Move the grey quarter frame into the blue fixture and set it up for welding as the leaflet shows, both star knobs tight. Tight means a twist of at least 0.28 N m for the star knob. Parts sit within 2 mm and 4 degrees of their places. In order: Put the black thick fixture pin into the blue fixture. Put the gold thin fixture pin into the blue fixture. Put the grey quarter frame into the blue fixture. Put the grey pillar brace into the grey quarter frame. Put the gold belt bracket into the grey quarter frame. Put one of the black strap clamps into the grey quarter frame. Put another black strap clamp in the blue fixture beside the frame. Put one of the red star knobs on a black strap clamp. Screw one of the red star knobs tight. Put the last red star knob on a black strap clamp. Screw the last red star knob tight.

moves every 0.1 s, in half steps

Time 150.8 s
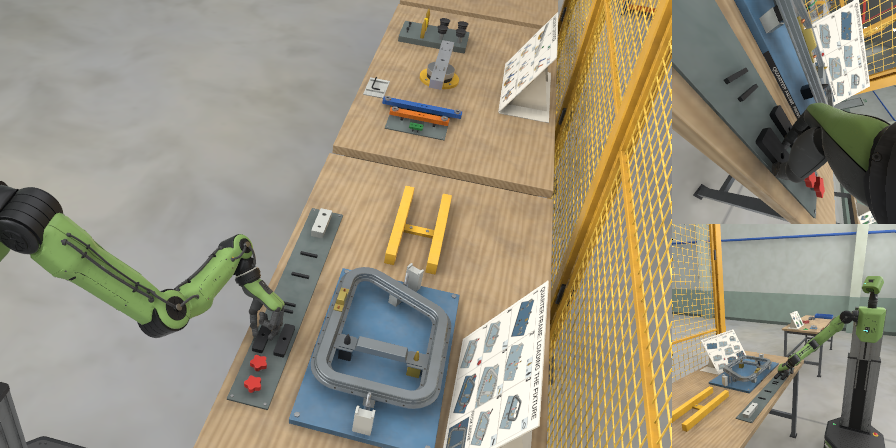C540 R490851565488587452597500476012t515527624i515566626m507544572r490540564e438799528

R503470500497498497500t501512497m500500497r500500497
R507440499496492490500m500500497r500500497
R509414498496480483500i502488497m500500497r500500497
R503402497496468480500
R494400500494462478500m500500497r500501497
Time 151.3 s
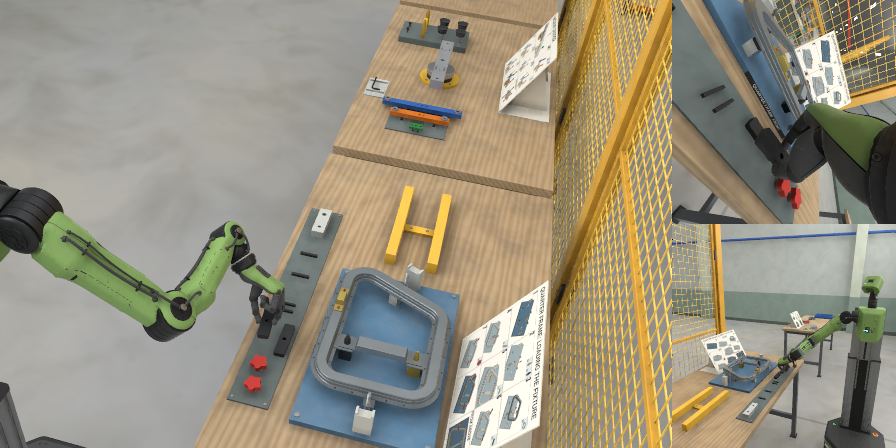C540 R492835565505586449599489490012t516527624i515565626m507544567r490540559e443793521

R487414506494464481500
R486438515497468487500m500500497
R489464515499478493500r500501499
R495484510500488497500
Rm500501499r499501499
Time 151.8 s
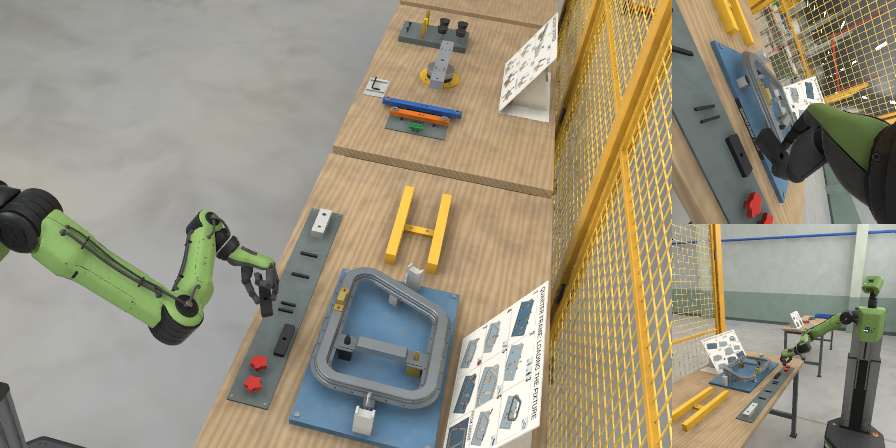C540 R490821567526583451596478514013t516527624i515565626m507544564r490542557e448785513

hold
hold
hold
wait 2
B502500499
B509500498
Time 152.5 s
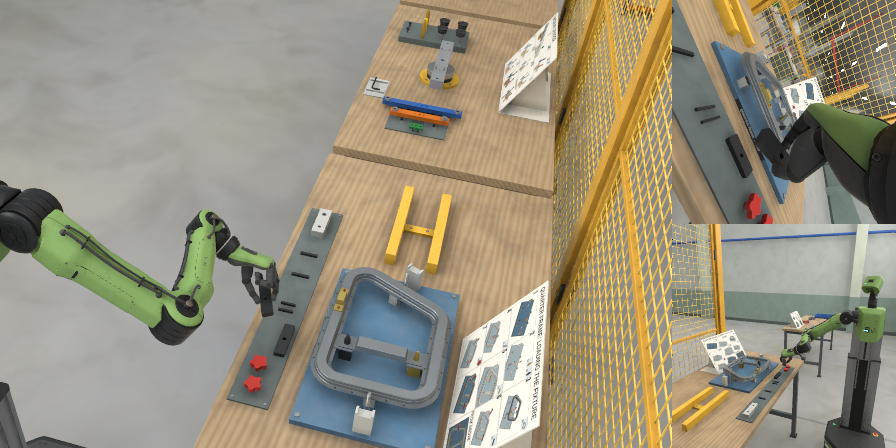C540 R491821567526583451596478515013t516527624i515565626m507545563r489543556e448785513

R498496501 B519500496
B529500495
B538500494
B547500493
B554500491
